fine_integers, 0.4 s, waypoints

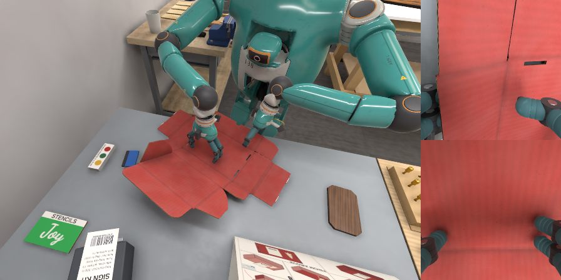R 485 -27 22, 8 3 -100, 1 100 3, 92, tips 0 -56 145, 12 53 146, -12 54 147. L 350 94 29, 27 -13 -95, 96 -4 27, 46, tips 0 32 129, 12 -31 131, -12 -32 131. Base. Camera 830 215 607, -54 -34 -78, -56 83 2
48495,-2732,2203,180,30656,429,9220,0,-5570,14514,1152,5321,14636,-1151,5398,14656,35001,9396,2860,20732,19622,1535,4616,0,3166,12916,1152,-3088,13071,-1151,-3231,13134,0,0,0

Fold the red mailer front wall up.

48388,-2895,654,65,30651,271,9432,0,-5504,14559,1151,5920,14736,-1151,5448,14635,37465,9421,4761,21344,20191,185,4272,0,3170,12920,1151,-2965,13005,-1151,-2731,12836,-4,8,1
